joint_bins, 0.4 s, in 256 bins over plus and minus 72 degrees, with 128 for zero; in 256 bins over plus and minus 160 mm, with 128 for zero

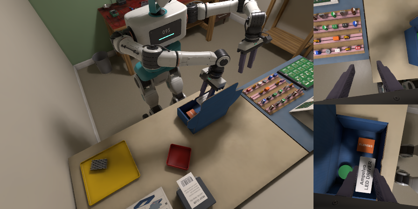R joints 101 -5 -105 64 -77 90 -24, 488 24 104, 0 -18 -98, -100 -1 1, 39. L joints 99 61 -86 105 -90 93 -136, 484 309 172, 18 0 -98, 0 -100 0, 60. Torso joints 341. Base. Camera 868 -418 824, -55 22 -80, 50 86 -10

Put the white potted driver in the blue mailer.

116 124 122 123 122 118 128 48 128 128 128 128 128 128 128 119 128 128 128 128
